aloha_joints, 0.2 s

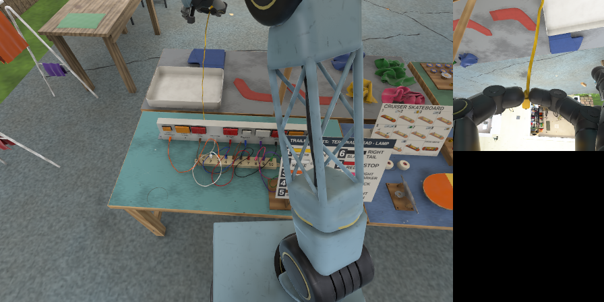R joints -21 30 6 78 -44 50 -20, 900 240 1523, 62 -25 -74, 38 92 1, 4, tips 0 -17 158, 30 95 176, 0 10 161, -30 108 170. Torso joints 774. Base. Head -2 57. Camera 11 201 1912, 55 -2 -84, -3 -100 0
[-0.368, 0.517, 0.100, 1.362, -0.768, 0.874, -0.345, 0.03, 0.000, -0.017, 0.158, 0.030, 0.095, 0.176, 0.000, 0.010, 0.161, -0.030, 0.108, 0.170, 0.774, 0.000, 0.000, 0.000, -0.027, 0.988]

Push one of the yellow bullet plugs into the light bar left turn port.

[-0.366, 0.512, 0.156, 1.261, -0.742, 0.893, -0.495, 0.00, 0.000, -0.009, 0.153, 0.030, 0.095, 0.176, 0.000, -0.006, 0.151, -0.030, 0.108, 0.171, 0.774, 0.000, 0.000, 0.000, -0.029, 0.987]
